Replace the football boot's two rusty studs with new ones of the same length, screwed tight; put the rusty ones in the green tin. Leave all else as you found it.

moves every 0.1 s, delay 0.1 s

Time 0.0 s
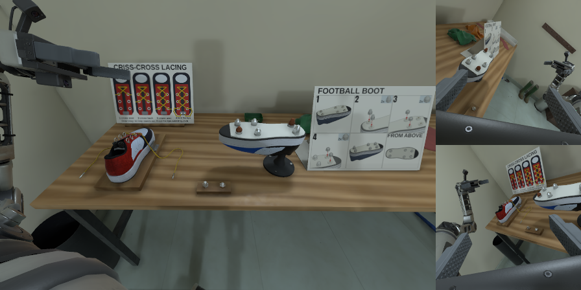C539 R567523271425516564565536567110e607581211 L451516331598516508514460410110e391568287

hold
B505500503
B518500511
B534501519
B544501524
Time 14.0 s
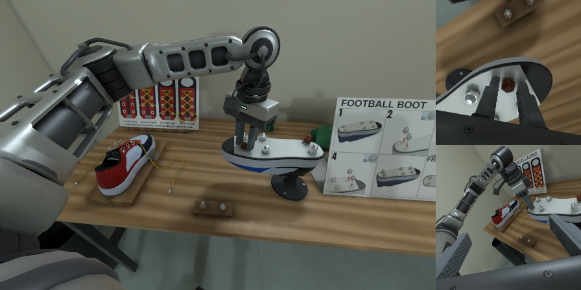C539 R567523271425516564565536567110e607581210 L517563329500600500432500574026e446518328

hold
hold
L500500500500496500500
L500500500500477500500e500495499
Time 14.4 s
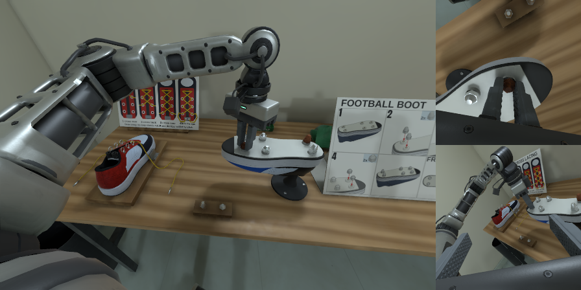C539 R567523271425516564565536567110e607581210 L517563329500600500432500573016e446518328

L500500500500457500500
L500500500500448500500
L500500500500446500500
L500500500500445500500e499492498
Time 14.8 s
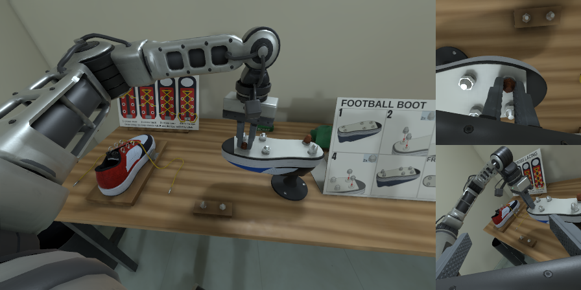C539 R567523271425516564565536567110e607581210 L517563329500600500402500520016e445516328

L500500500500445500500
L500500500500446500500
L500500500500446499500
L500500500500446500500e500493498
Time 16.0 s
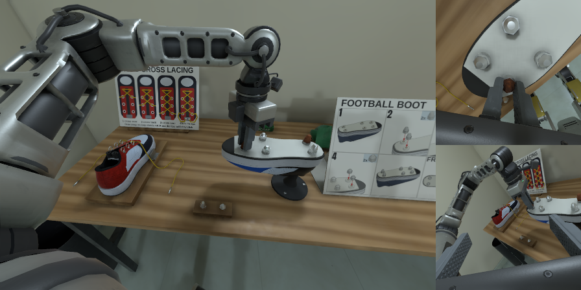C539 R567523271425516564565536567110e607581211 L517563329500600500560500420016e445507325

L501500501500446500500
L501500501500446500500
L501500501500445500500
L500500501500445500500
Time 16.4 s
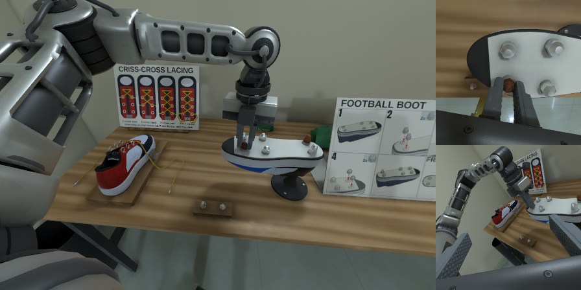C539 R567523271425516565565536567110e607582210 L517563329500600500597500478016e445504324

L500500501500446500500e501488494
L500500501500446500500
L500500501500445500500
L500500501500445500500
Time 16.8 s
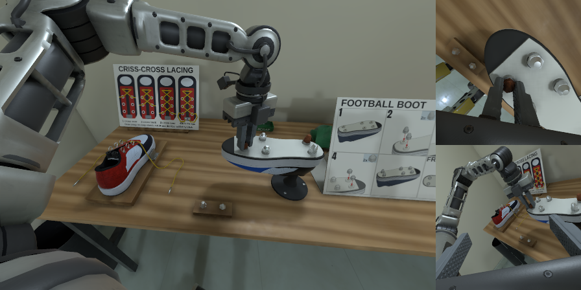C539 R567523271425516564565536567110e607581211 L517562329500600500577500563016e446498321

L500500501500449500500
L500500501500468500500
hold
hold
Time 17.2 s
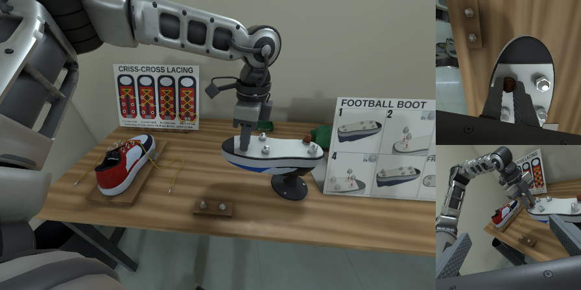C539 R567523271425516564565536567110e607581210 L517562329500600500531500595016e446495320

L500500501500500500500
L500500501500500500510
hold
L500500500500504500500
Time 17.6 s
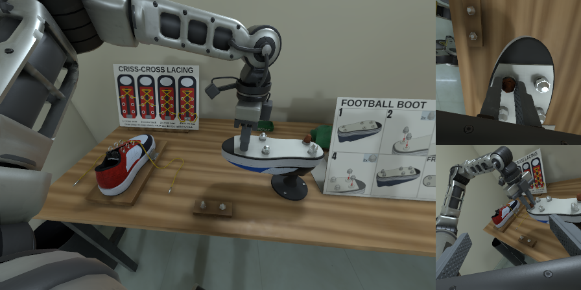C539 R567523271425516564565536567110e607581210 L517562329500600500529500596026e447495319

L500500499500523500500
L500500500500543500500
L499501500501552500500e497509505
L500500500501554500500
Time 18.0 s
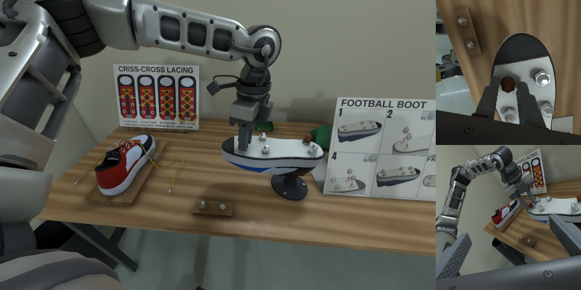C539 R567523271425516564565536567110e607581210 L517562329500600500566500575026e446498321

L500500499500554500500
L500500501500554500500
L500500501500554500500
L500500500500555500500e500507503
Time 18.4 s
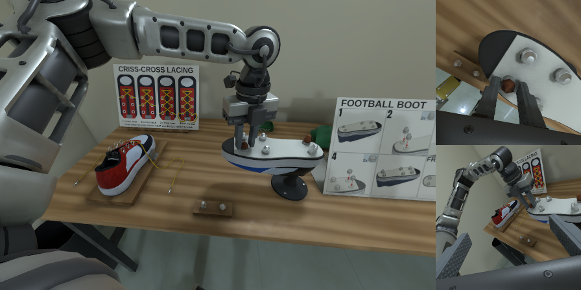C539 R567523271425516565565536567110e607581210 L517562329500600500600500505026e445503323

L500500499500555500500
L500500500500554500500
L500501500500554500500
L500500500500554500500
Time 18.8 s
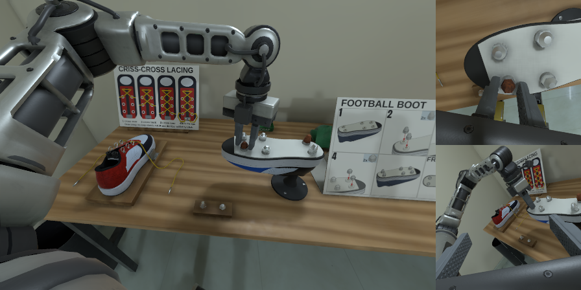C539 R567523271425516564565536567110e607581210 L517562329500600500579500439026e445506324

L500500500501554500500
L500500500501554500500e500505502
L500501500500555500500
L500500500500555500500
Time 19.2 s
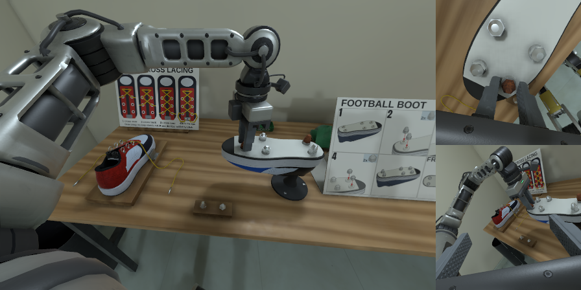C539 R567523271425516564565536567110e607581210 L517563329500600500511500401026e445509326

L500500500500554500500
L500500500500554500500
L500500500500554500500e501505501
L500500500500554500500
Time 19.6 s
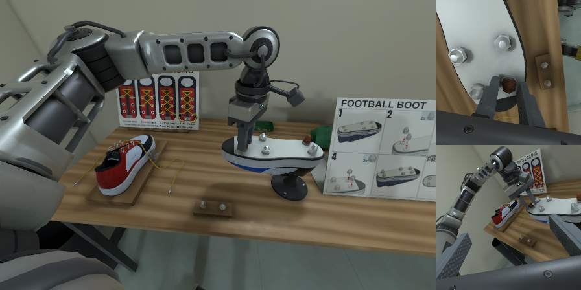C539 R567523271425516565565536567110e607582210 L517563329500600500429500430026e445513327

L500499500500555500500
L500500500500555500500
L500501500500554500500
L500500500501554500500e501503501
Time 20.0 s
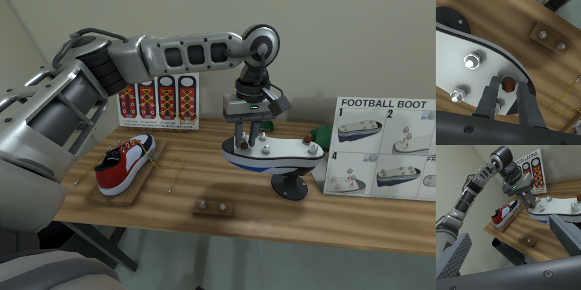C539 R567522271425516564565536567110e607581210 L517562329500600500400500503026e445516328

L500500500501554500500
L500500500500551500500
L500501500500532500500
L500500500500512500500
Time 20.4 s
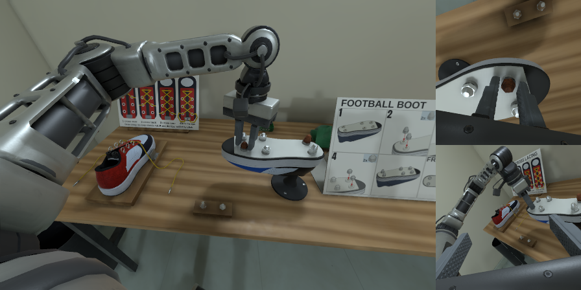C539 R567523271425516565565536567110e607581210 L517563329500600500429500570026e445518328

hold
L500500500500500500474
hold
hold
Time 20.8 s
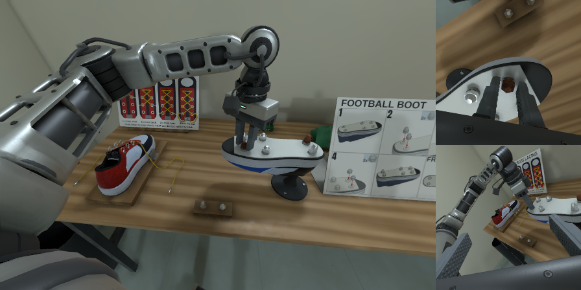C539 R567523271425516564565536567110e607581210 L517563329500600500432500573016e445518328

hold
L500500500500496501500
L500500500500477500500
L500500500500457500500e499492498
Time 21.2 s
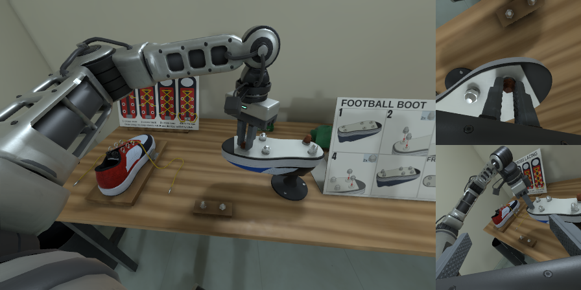C539 R567523271425516564565536567110e607581210 L517562329500600500428500569016e446518328

L500500500500448500500
L500500500500446500500
L500500500500446500500
L500500500499446500500
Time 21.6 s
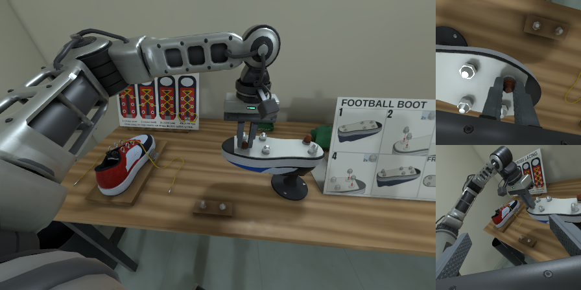C539 R567522271425516564565536567110e607581210 L517562329500600500400500490016e445515327

L500500500500445500500
L500500500500445500500e499492498
L500500500500446500500
L500500500500446499500
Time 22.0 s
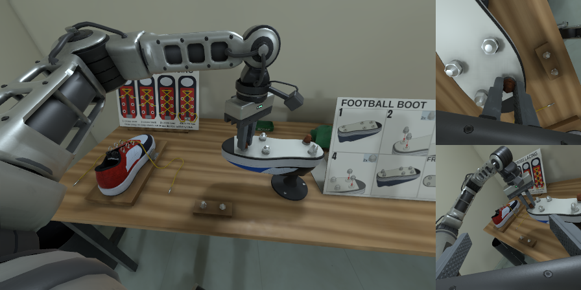C539 R567523271425516564565536567110e607581210 L517562329500600500438500421016e445512327

L501500500500445499500
L501500500499445500500e500491497
L501500501500446500500
L501500501500446499500
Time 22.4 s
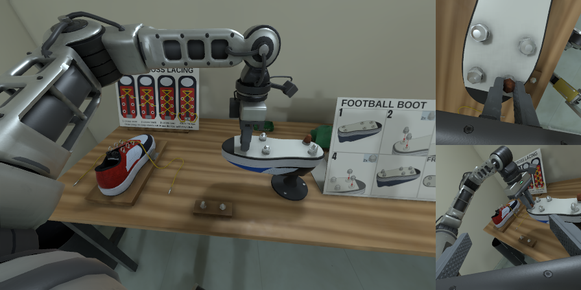C539 R567523271425516564565536567110e607581211 L517562329500600500514500401016e445509326

L501500501500446499500
L501500501500445500500
L501500501500445500500e500489496
L501500501501446499500
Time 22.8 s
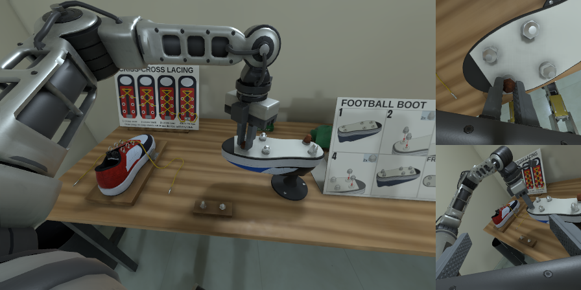C539 R567523271425516564565536567110e607581210 L517562329500600499581500442016e445506324

L501500501501446499500
L500500501500446500500
L500500501500445500500
L500500501500445500500e502488494
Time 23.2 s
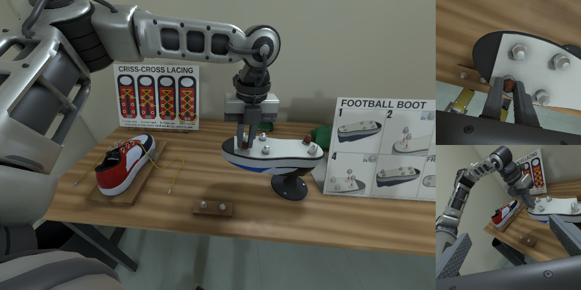C539 R567523271425516565565536567110e607581210 L517562329500600500600500508016e445503323

L500500501500446500500
L500500501500446500500
L500500501501446500500
L500500501501449500500
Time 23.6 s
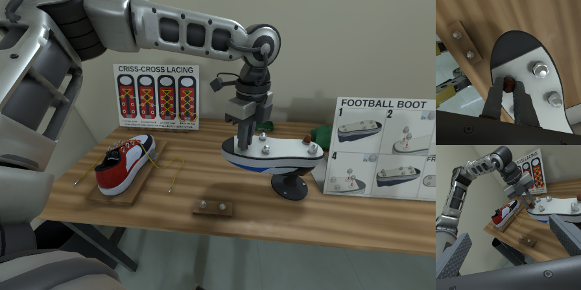C539 R567522271425516564565536567110e607581210 L517562329500600500563500577016e446498321

L500500501500468500500
L500500501500488500500
hold
hold
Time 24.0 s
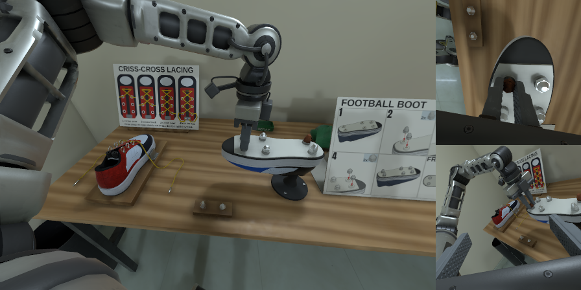C539 R567522271425516564565536567110e607581211 L517562329500600500529500596016e446495320

L500500501500500500510
hold
hold
hold
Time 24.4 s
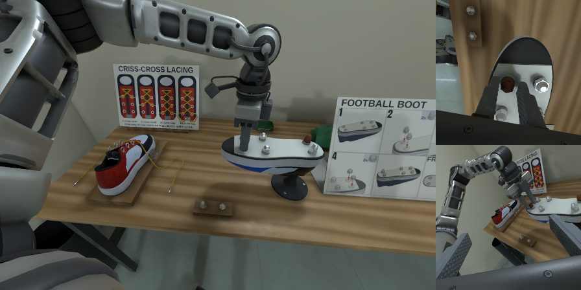C539 R567522271425516564565536567110e607581210 L517562329500600500529500596026e446495319

L500500499500505500500
L500500500500524500500
L500500500500544500500
L500500500500554500500e498509505
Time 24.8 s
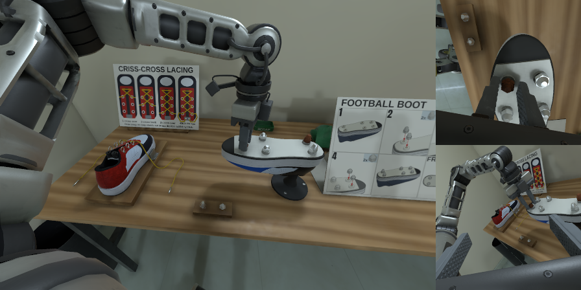C539 R567522271425516564565536567110e607581210 L517562329500600500559500581026e446498321

L500500500501556500500
L500500500501557500500
L500501500500557500500
L500500500500556500500
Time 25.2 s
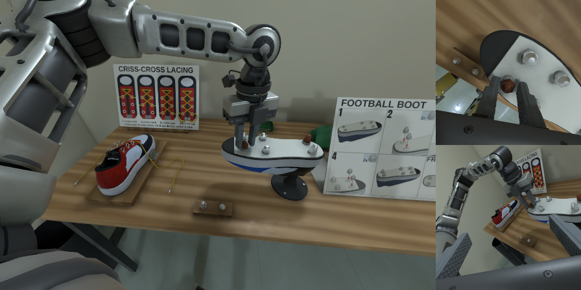C539 R567523271425516565565536567110e607581210 L517562329500600500599500510026e445502323

L500500500500556500500
L500500500500557500500e500507503
L500500500500557500500
L500500500501556500500
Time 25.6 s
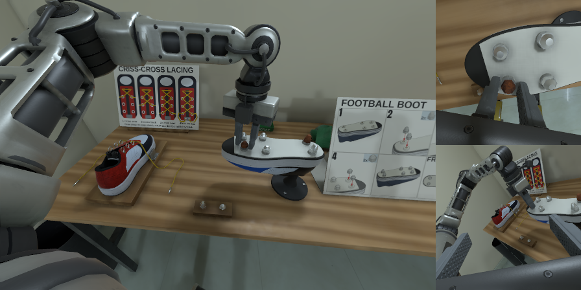C539 R567523271425516564565536567110e607581210 L517562329500600500574499433026e445506325

L500500500501556500500
L500500500500557500500
L500500500500557500500e500506502
L500501500500556500500
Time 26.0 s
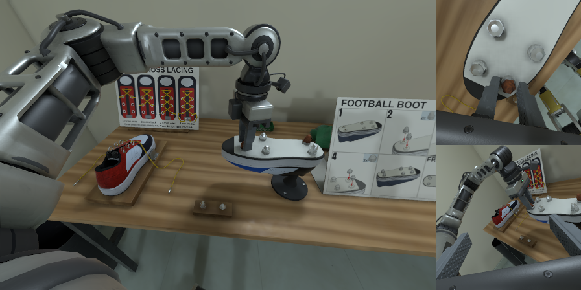C539 R567523271425516564565536567110e607581210 L517562329500600500500500400026e445510326

L500500500500556500500
L500500500500556500500
L500500500500557500500
L500500499500557500500e500504501
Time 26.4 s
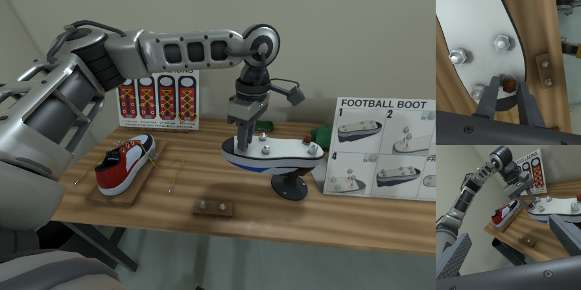C539 R567523271425516564565536567110e607581210 L517562329500600500426500433026e445513327

L500500500501553500500
L500500500501533500500
L500500500500512500500
L500500500
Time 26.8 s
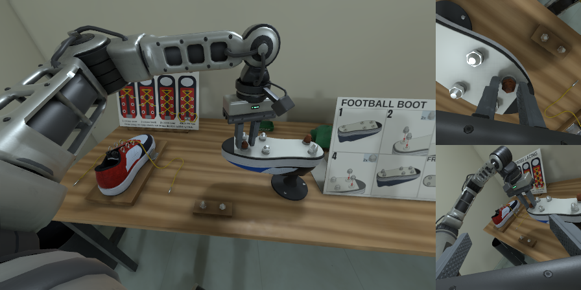C539 R567522271425516564565536567110e607581210 L517562329500600500403500478026e445514327

L500500500500500500474
hold
hold
hold
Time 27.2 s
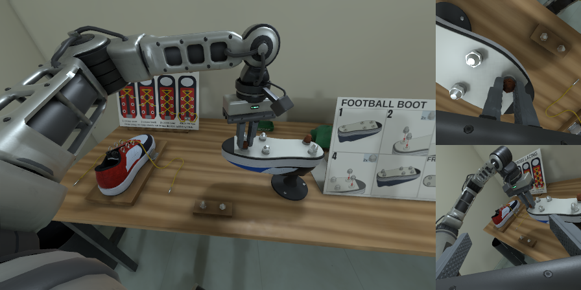C539 R567522271425516564565536567110e607581210 L517562329500600500403500478016e445514327

L500500500500496500500
L500500500500477500500
L500500500499457500500
L500500500499447500500
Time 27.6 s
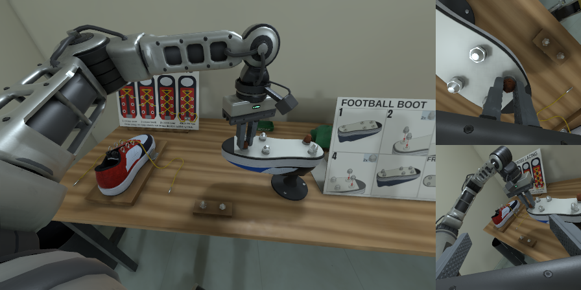C539 R567522271425516564565536567110e607581210 L517562329500600500415500448016e445514327

L501499500500445500500
L501499500500445500500e500490497
L501499500500445500500
L501499500500444500500
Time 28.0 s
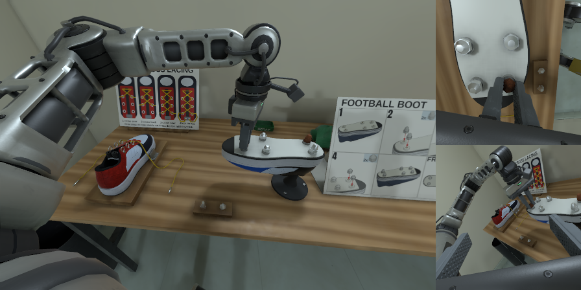C539 R567522271425516564565536567110e607581210 L517562329500600500480500402016e445510326

L501499501500444499500
L501499501500445499500
L501498501500445499500e500489496
L501498501500445500500
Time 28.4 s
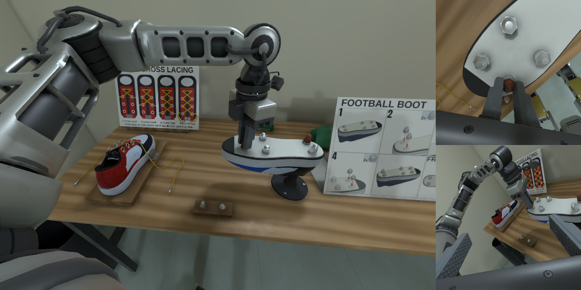C539 R567522271425516564565536567110e607581210 L517562329500600500558500418016e445507325

L501498501500445499500
L501498501500444499500
L501498501500444500500
L501498501500445500500e501487495
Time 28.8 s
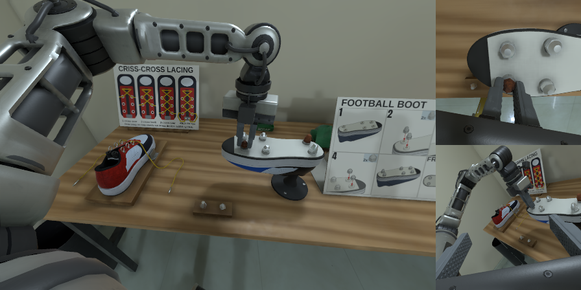C539 R567522271425516564565536567110e607581210 L517562329500600499597500476016e445504324

L500498501501445499500
L500498501501445500500
L500498501500448500500
L500498501500467500500
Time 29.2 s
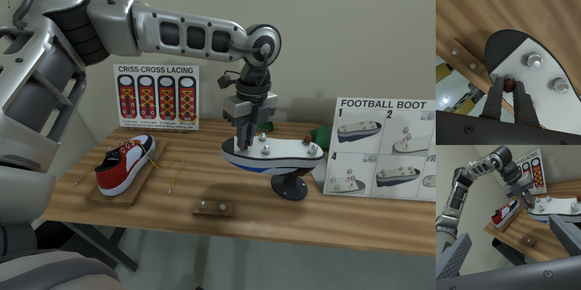C539 R567523271425516565565536567110e607582210 L517562329500600500584500554016e445500322

L500500501500488500500
hold
hold
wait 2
L500487499501500499500
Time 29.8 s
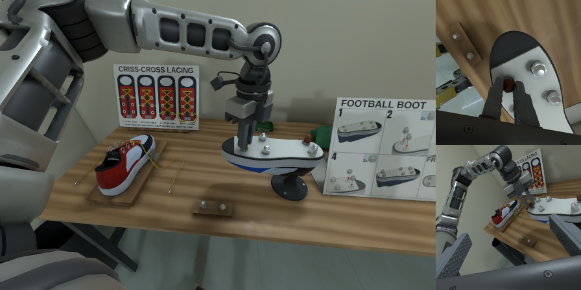C539 R567523271425516564565536567110e607582210 L517562329500600500572500569016e446498321

L501474499502499497500
L501469497506499494500
L501471495509498491500
L502473494511498489500e480485487
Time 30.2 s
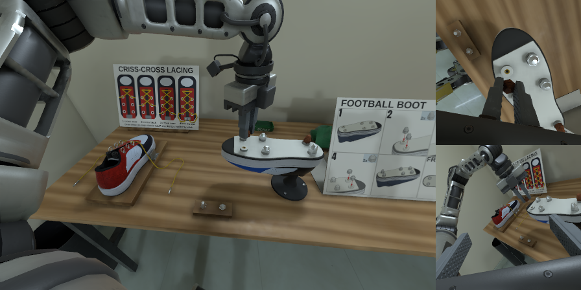C539 R567523271425516564565536567110e607582210 L517551328507600506571491570016e443495319

L503475495511498488500
L502476495511497488500
L502476495510497488500
L502475494510498488500
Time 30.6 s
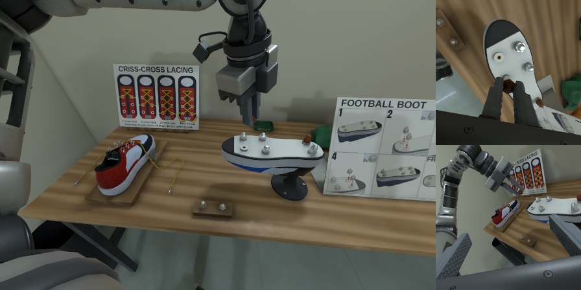C539 R567523271425516564565536567110e607581210 L518539326525593525563464569016e432489313

L502477494510498490500
L501486497506499494500
hold
hold
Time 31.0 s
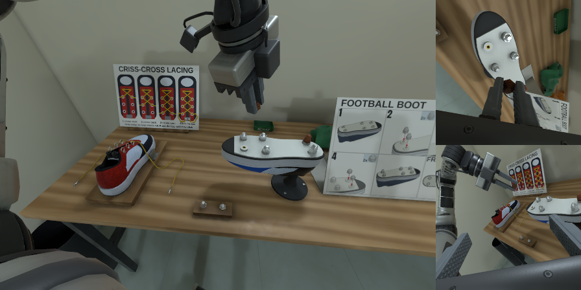C539 R567523271425516564565536567110e607581210 L519533324534588534558452566016e428487310

L500501500500500500500
hold
B500500499
L500500500 B500500493
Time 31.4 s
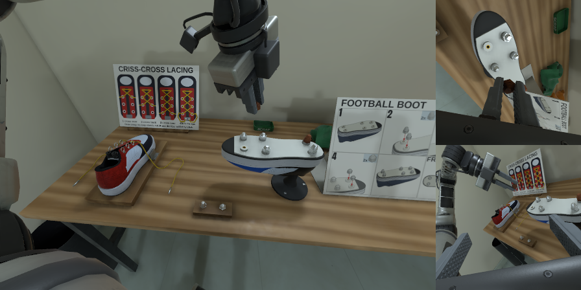C539 R567523271425516564565536567110e607581210 L519533324534588534558452566016e428487310

B500500482
B501500468
R501500499 L501500500 B502500456
B503500445
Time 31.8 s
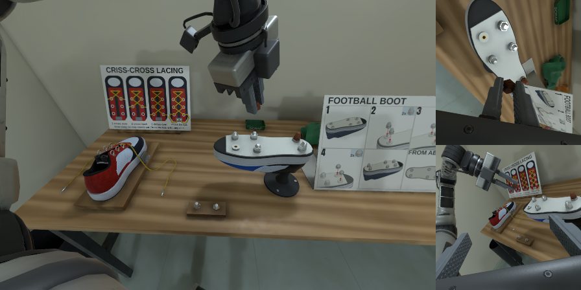C539 R567523271425516565565536566110e607581212 L519533324534588534558452566016e427487309

L501500499 B503500437
L501500499 B503500430
B503500426
B503499424
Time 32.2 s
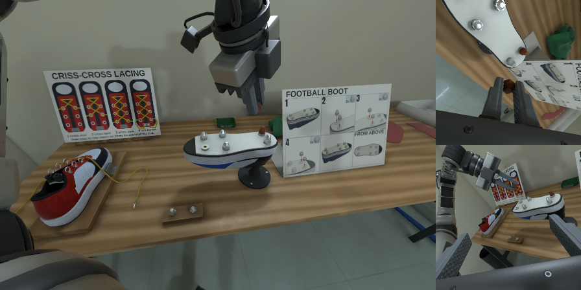C539 R567523271425516565565536566110e607581210 L519533324534588534558452566016e428487310

B503499424
B503500427
B503500433
B502500441
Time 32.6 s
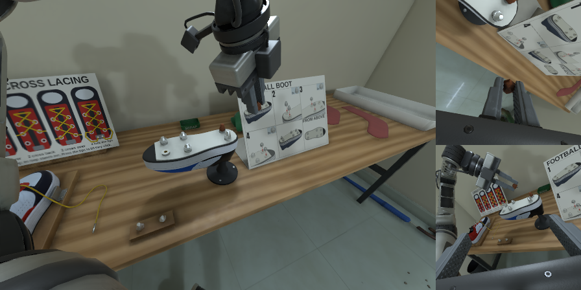C539 R567523271425516565565536566110e607581210 L519533324534588534558452566016e429487310

B502500451
B501500462
B501500474
L499500500 B501500487
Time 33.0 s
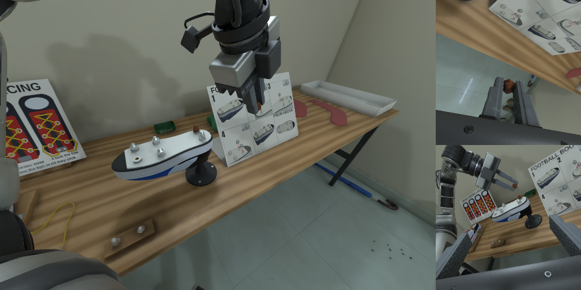C539 R567523271425516565565536566110e607581210 L519533324534588534558452566016e428487310

R499500501
L499500501
hold
hold
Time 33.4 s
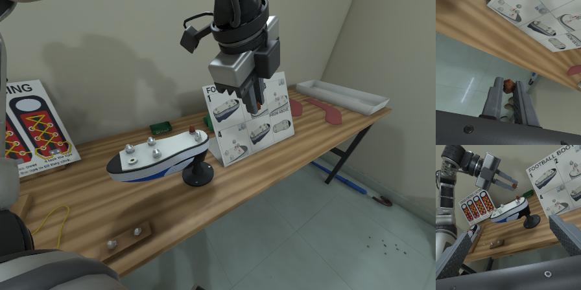C539 R567523271425516564565536566110e607581210 L519533324534588534558452566016e428487310

L489505510503504504500
L478510521507509507500
L471512527508512509500
L470513529509512510500
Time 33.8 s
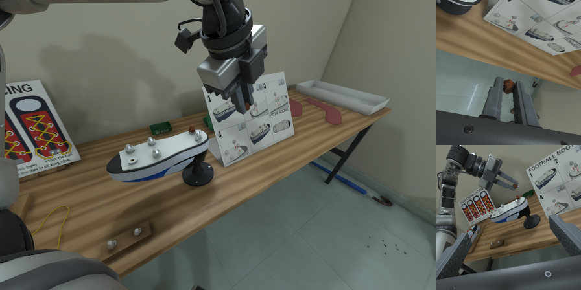C539 R567523271425516564565536567110e607581210 L513536330532588536566452558016e425490311

L470514529509512511500
L469514529509513511500
L469513529509513512500e481513497
L469513529508512512500e482512496
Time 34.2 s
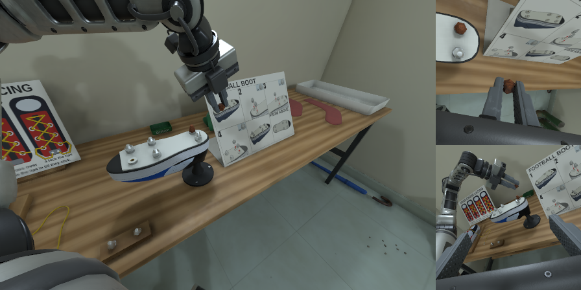C539 R567523271425516564565536567110e607581210 L498542344524587543585459535016e413499311

L470512529508512512500e483513496
L469513529508512512500
L469513529507512512500
L469514529507512512500
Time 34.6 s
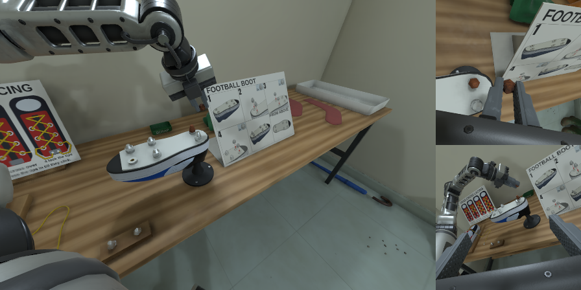C539 R567523271425516564565536567110e607581210 L487547355518586549594470517016e408503310

L470514529507513513500
L470516529506513513500
L470516529505512513500e490510496
L470517528505512513500e492509496
